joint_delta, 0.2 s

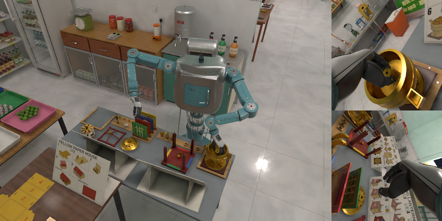R joints 42 102 -56 124 85 -16 -24, 432 -394 248, 38 -13 -92, 68 71 18, 28, tips 15 25 124, 20 68 125, 4 68 125. L joints 78 35 -95 101 41 -100 126, 507 225 128, 1 0 -100, -55 -83 -1, 25, tips 16 -28 124, 21 -67 125, 4 -68 125. Torso joints 316. Base. Camera 1635 196 1404, -73 -22 -64, -28 96 -1

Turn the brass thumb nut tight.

R499499500499498500501501t500500500 L530597441595424690293484t501483495i499513496m500506498 B500500500
